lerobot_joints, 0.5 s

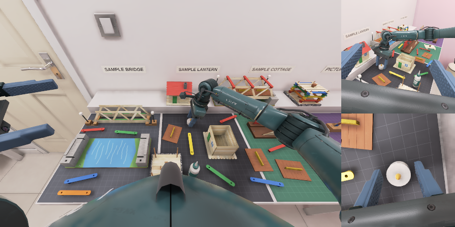R joints 63 26 -71 74 -105 80 -46, 535 -103 23, 0 24 -97, 100 0 0, 52. L joints -17 42 54 143 -51 68 -37, 278 228 363, 44 -89 -7, -89 -43 -12, 110. Torso joints 388. Base. Head 0 46. Camera 110 0 514, 69 0 -72, 0 -100 0
{"right_j1.pos": 63.0, "right_j2.pos": 26.1, "right_j3.pos": -70.7, "right_j4.pos": 74.5, "right_j5.pos": -105.1, "right_j6.pos": 80.2, "right_j7.pos": -46.4, "right_grip.pos": 47, "left_j1.pos": -17.3, "left_j2.pos": 41.9, "left_j3.pos": 54.5, "left_j4.pos": 143.4, "left_j5.pos": -51.0, "left_j6.pos": 68.4, "left_j7.pos": -37.0, "left_grip.pos": 100, "t1.pos": 387.6, "forward.pos": 0.0, "left.pos": 0.0, "turn_left.pos": 0.0, "pan.pos": 0.0, "tilt.pos": 46.0}

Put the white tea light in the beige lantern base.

{"right_j1.pos": 63.4, "right_j2.pos": 26.2, "right_j3.pos": -70.5, "right_j4.pos": 74.9, "right_j5.pos": -104.8, "right_j6.pos": 80.7, "right_j7.pos": -46.1, "right_grip.pos": 29, "left_j1.pos": -17.3, "left_j2.pos": 41.8, "left_j3.pos": 54.5, "left_j4.pos": 143.4, "left_j5.pos": -51.0, "left_j6.pos": 68.4, "left_j7.pos": -37.1, "left_grip.pos": 100, "t1.pos": 387.7, "forward.pos": -0.2, "left.pos": 0.0, "turn_left.pos": 0.0, "pan.pos": 0.0, "tilt.pos": 46.0}
